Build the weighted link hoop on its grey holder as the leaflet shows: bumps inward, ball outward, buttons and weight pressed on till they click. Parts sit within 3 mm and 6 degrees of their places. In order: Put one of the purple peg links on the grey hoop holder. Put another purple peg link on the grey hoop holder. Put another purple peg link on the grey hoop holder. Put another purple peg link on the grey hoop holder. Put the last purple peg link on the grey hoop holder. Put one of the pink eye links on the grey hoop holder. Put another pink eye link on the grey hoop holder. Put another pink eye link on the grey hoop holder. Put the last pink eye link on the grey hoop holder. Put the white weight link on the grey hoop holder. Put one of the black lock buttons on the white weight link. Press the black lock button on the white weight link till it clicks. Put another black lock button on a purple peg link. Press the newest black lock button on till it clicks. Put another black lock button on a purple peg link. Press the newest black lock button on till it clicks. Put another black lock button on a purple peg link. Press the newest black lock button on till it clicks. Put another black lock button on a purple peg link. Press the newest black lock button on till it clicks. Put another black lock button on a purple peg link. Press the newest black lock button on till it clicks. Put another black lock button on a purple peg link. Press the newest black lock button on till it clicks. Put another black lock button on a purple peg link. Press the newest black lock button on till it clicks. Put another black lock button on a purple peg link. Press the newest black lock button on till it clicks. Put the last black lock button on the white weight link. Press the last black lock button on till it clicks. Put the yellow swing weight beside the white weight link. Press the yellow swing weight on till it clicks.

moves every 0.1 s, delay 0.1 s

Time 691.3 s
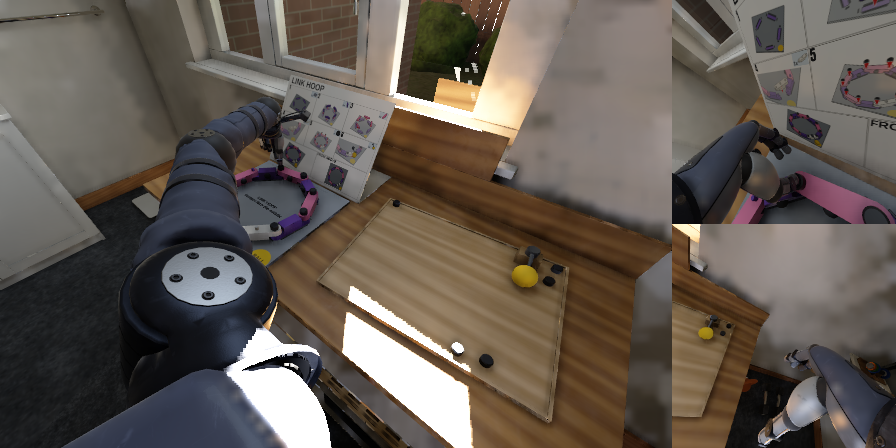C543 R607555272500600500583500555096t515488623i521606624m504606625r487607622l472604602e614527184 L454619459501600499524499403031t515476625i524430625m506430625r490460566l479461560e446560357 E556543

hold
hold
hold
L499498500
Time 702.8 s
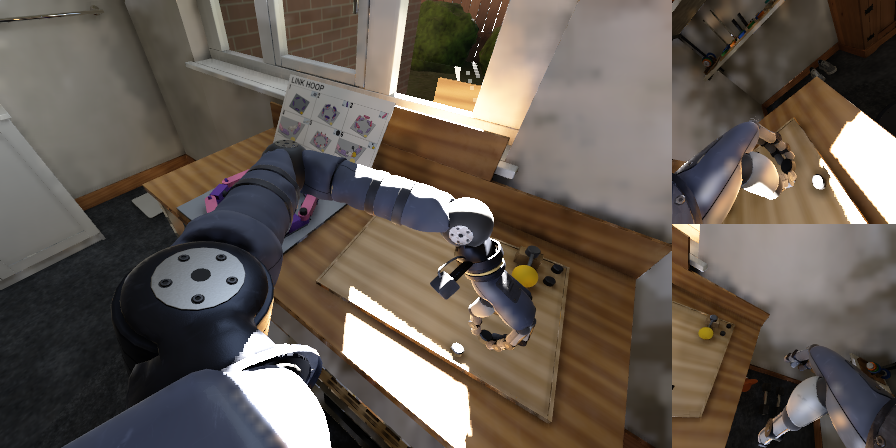C543 R607554272500600500583500555096t515488623i521606624m504606625r487607622l472604602e613527184 L564617308501600500420500561014t514470625i524442625m506440624r490458557l478458551e478567360 E556543

L455497548500475500500
L456499548500475501500
L456500547500475501500
L455500547500475501500
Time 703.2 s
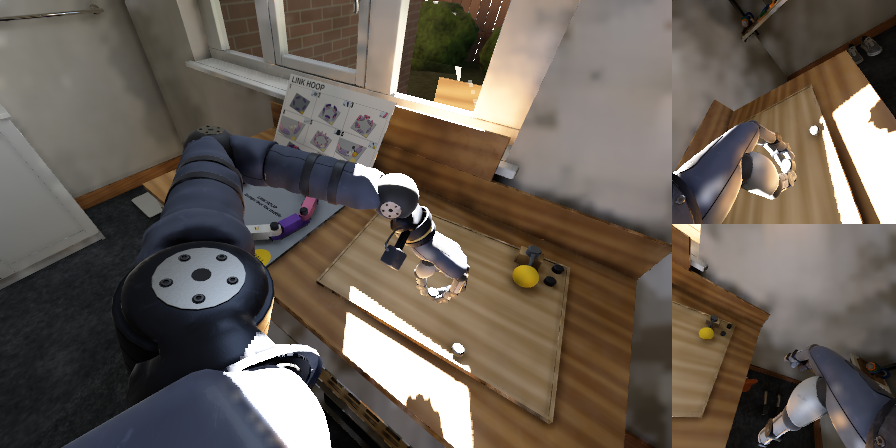C543 R607554272500600500583500556096t515488623i521606624m504606625r487607622l472604602e614527184 L545615328501600500404500528014t514470625i524442625m506440624r490458556l478458551e449560358 E556543

L455500548500475500500
L455500548500475500500
L456500548500475501500
L456500548500475501500
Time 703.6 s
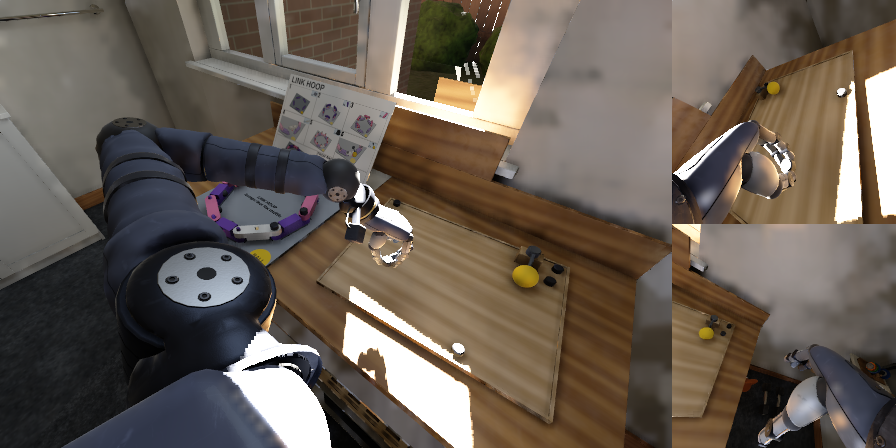C543 R607554272500600500583500556096t515488623i521606624m504606625r487607622l472604602e614527184 L524615351500600500401500486014t514470625i524442625m506440624r490458556l478458551e422550344 E556543

L456499548500475501500e471488474
L455499548500475500500e475491475
L455499549501475500500e481492479
L455500548501475501500e486493483
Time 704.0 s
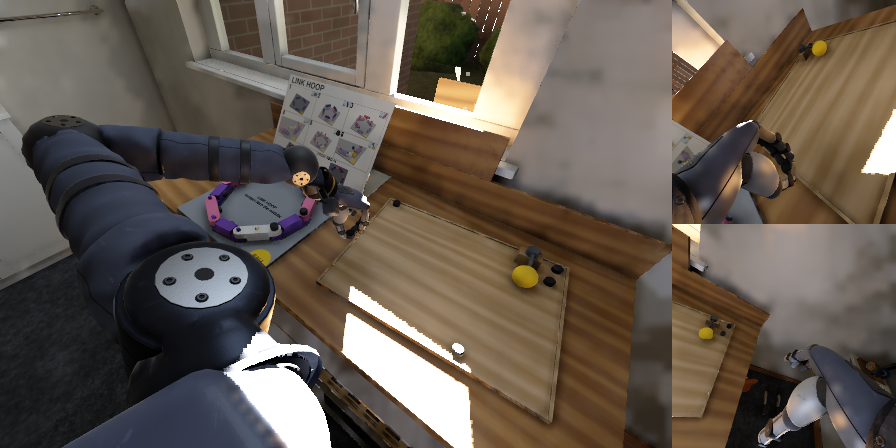C543 R607554272500600500583500556096t515488623i521606624m504606625r487607622l472604602e614527184 L507615369501600500411500455014t514470625i524442625m506440624r490458556l478458551e413546336 E556543

L456500548500475501500e491495488
L456500548500475500500e492497490
L456499548500475500500e495499494
L455499548501475501500
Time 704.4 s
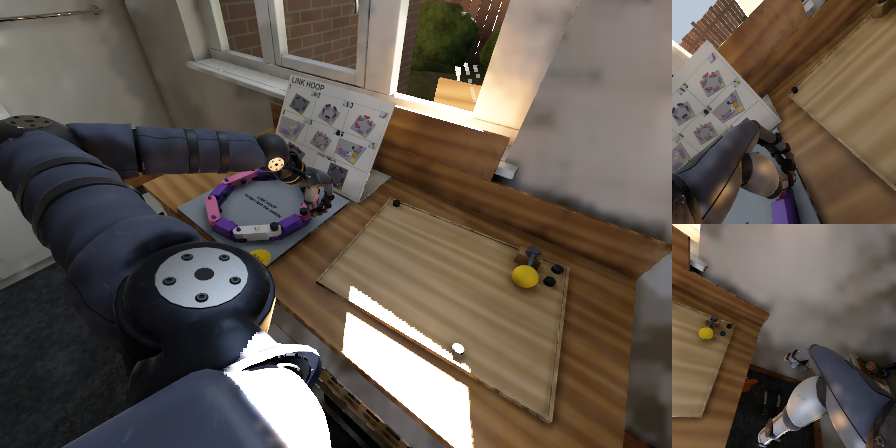C543 R607555272500600500583500556096t515488623i521606624m504606625r487607622l472604602e614527184 L486615393501600499437500423014t514470625i524442625m506440624r490458556l478458551e408544329 E556543

L455500548501475501500
L456500548500474500500
L456499548500474500500
L456499548501475501500e509507512
